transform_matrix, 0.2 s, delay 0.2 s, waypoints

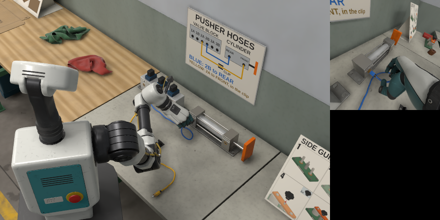R 452 -480 82, 26 -23 -94, -68 -74 -1, 10, tips 18 29 106, 18 65 108, 7 43 74, -10 40 66, -22 39 60. Base. Camera -806 -166 1361, 72 -13 -68, -18 -98 0
matrix: 0.689 -0.677 0.260 0.452 -0.638 -0.736 -0.227 -0.480 0.345 -0.010 -0.939 0.082; gripper: 0.010; thumb: 0.018 0.029 0.106; index: 0.018 0.065 0.108; middle: 0.007 0.043 0.074; ring: -0.010 0.040 0.066; little: -0.022 0.039 0.060
base: 0.000 0.000 0.000

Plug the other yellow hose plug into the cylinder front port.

matrix: 0.921 -0.181 0.346 0.450 -0.191 -0.982 -0.003 -0.468 0.340 -0.063 -0.938 0.084; index: 0.017 0.066 0.108; ring: -0.010 0.040 0.065; little: -0.021 0.039 0.060
